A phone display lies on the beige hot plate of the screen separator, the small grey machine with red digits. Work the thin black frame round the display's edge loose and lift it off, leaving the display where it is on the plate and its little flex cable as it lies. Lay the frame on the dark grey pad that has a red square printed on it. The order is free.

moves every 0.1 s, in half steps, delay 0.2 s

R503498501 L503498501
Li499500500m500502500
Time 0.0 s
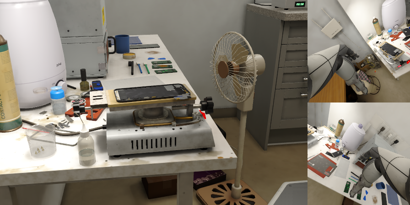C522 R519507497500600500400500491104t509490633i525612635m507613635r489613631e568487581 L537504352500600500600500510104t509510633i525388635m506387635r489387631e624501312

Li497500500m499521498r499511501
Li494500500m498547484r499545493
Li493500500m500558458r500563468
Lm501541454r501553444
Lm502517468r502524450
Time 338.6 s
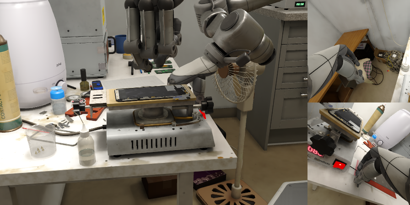C522 R518583424494600500400494504000t518541622i519560624m507547580r489544571e550534513 L501532351500600500550500587006t517465622i519434624m507453580r489456571e595470334

Rt500501500i500499500
R503500503t500504499i500496498m500500499r500500498
Rt501505498i501495497m500500496r500500497
Ri501495498r500500497
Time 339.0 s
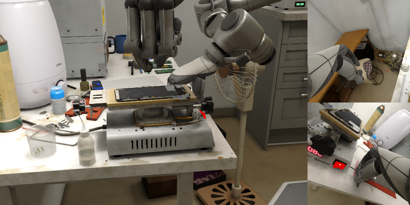C522 R518583424493600500400493504000t518543622i520557624m507547580r489544571e550534513 L501532351500600500550500587006t517465622i519434624m507453580r489456571e595470334

Rm500500497r500500497
Rt500504499m500500497r500500497
R503500501t500504499m500500497r500500497
Rt500504499m500500497r500501497
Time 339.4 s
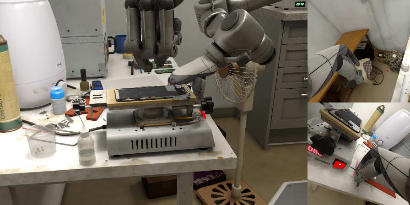C522 R519583424494600500400494504000t519544622i520556623m507547576r489544568e550534513 L501532351500600500550500587006t517465622i519434624m507453580r489456571e595470334

Rm500500497r500501497
R501500502
Rm500501497r500501498
R503498501
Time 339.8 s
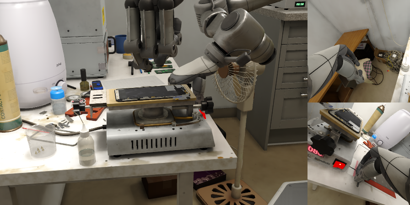C522 R519582424494600500400494504000t519545622i520556623m507547572r489545564e550534513 L501532351500600500550500587006t517465622i519434624m507453580r489456571e595470334

R503500501
hold
hold
hold
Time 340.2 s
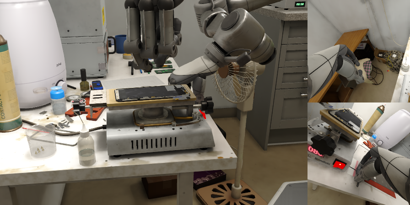C522 R519582424494600500400494504000t519544622i520555623m507548569r489546562e550534513 L501532351500600500550500587006t517465622i519434624m507453580r489456571e595470334

hold
R501498502
hold
hold
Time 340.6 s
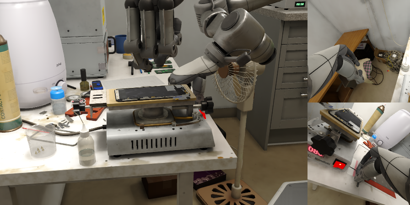C522 R519582424494600500400494504000t519544622i520555623m507548569r489546562e550534513 L501532351500600500550500587006t517465622i519434624m507453580r489456571e595470334

hold
hold
hold
R503496501
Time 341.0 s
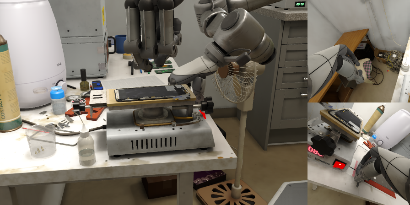C522 R519582424494600500400494504000t519544622i520555623m507548569r489546562e550534513 L501532351500600500550500587006t517465622i519434624m507453580r489456571e595470334

R503492501
R501486502i500496498
R501484502
R503484503
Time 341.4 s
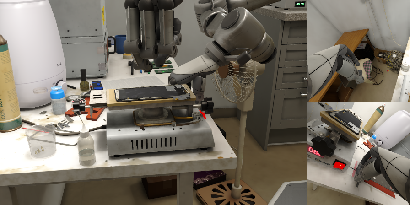C522 R519581424494600500400494504000t519544622i520555623m507548569r489546562e550534513 L501532351500600500550500587006t517465622i519434624m507453580r489456571e595470334

R503482503t500505498
R501482502i501496498
R501482502t500505498
R501480502t500505498
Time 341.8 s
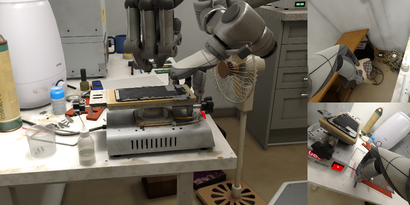C522 R519578424494600500400494504000t519544622i520555623m507548569r489546562e549532513 L501532351500600500550500587006t517465622i519434624m507453580r489456571e595470334

R503480501t500505498
R503486501t500505498
hold
hold
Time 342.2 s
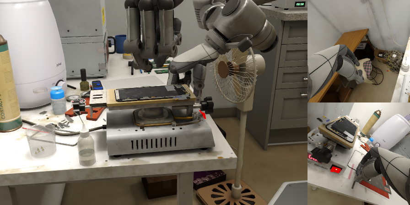C522 R519575424494600500400494503000t519544622i520556624m507548569r489546562e549531513 L501532351500600500550500587006t517465622i519434624m507453580r489456571e595470334

hold
Rm500500501r500500501
R501498502m500499502r500499502
R501494502m500499503
R499490503r500499502
R498486501m500500502
R496484502
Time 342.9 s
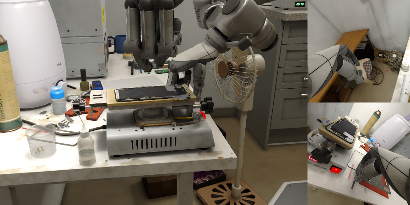C522 R519574424494600500400494504000t519544622i520556624m507547572r489545564e549530513 L501532351500600500550500587006t517465622i519434624m507453580r489456571e595470334

R496484502
R497484503
R497486503
R498488501
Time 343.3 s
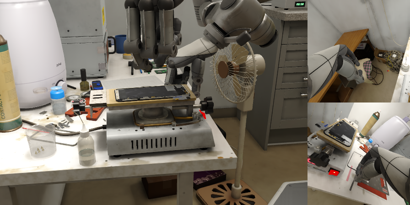C522 R518571424494600500400494504000t519544622i520556624m507547573r489544565e548529512 L501532351500600500550500587006t517465622i519434624m507453580r489456571e595470334

R498492501
R501496502e498492501
hold
hold
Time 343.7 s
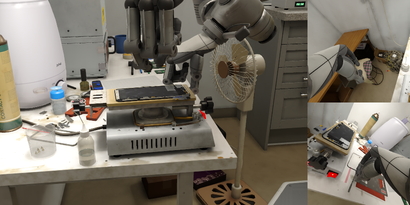C522 R517569424494600500400494504000t519544622i520556624m507547573r489544565e548528512 L501532351500600500550500587006t517465622i519434624m507453580r489456571e595470334

R499490503
R493480503
R486470502
R481466502
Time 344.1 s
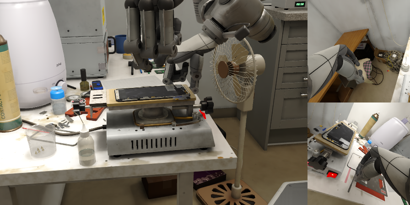C522 R516568424494600500400494503000t519544622i520556624m507547573r489544565e547526513 L501532351500600500550500587006t517465622i519434624m507453580r489456571e595470334

R479462503
R476462504i501494497
R469462503t501506498m500500499
R466462502t501507497i501493496r500501499
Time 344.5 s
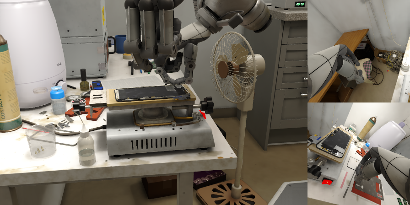C522 R513562424494600500400494503000t519544622i520556623m507547573r489544565e547522512 L501532351500600500550500587006t517465622i519434624m507453580r489456571e595470334

R462466504t501508497m500501498r500501498
R460468505i501492496m500501498e497474497
R458472504t501509496i502491495m500501497r500501498e497474493
R457476502e499480494
